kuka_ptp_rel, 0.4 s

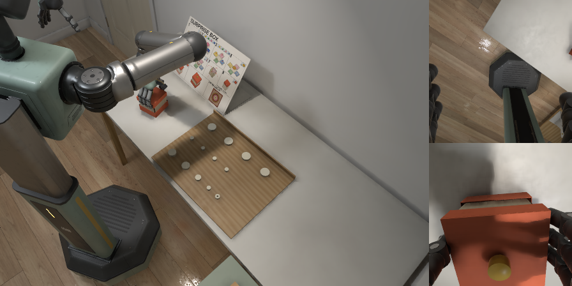R joints 90 39 -113 112 -69 -9 -4, 451 -187 90, 0 -1 -100, -97 26 0, 96, tips 0 -60 145, 23 54 146, 0 54 146, -23 54 146. L joints 131 39 -107 118 -85 32 -105, 449 183 396, 0 0 -100, 0 -100 0, 126, tips 0 76 145, 23 -74 147, 0 -74 147, -23 -74 147. Torso joints 805. Base. Camera -494 -779 1252, 55 17 -82, 31 -95 1

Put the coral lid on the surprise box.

R: PTP_REL {A1 -0.55, A2 -0.21, A3 -0.17, A4 -0.76, A5 0.43, A6 -0.25, A7 -0.56}
R: GRIP(80.6)
R: SET_thumb({thumb_x 0.0, thumb_y -4.6, thumb_z -0.3})
R: SET_index({index_x 0.0, index_y 0.9, index_z 0.7})
R: SET_middle({middle_x 0.0, middle_y 1.0, middle_z 0.7})
R: SET_ring({ring_x 0.0, ring_y 1.8, ring_z 0.5})
L: PTP_REL {A1 -0.06, A2 -0.10, A3 -0.08, A4 -0.24, A5 0.00, A6 -0.01, A7 -0.16}
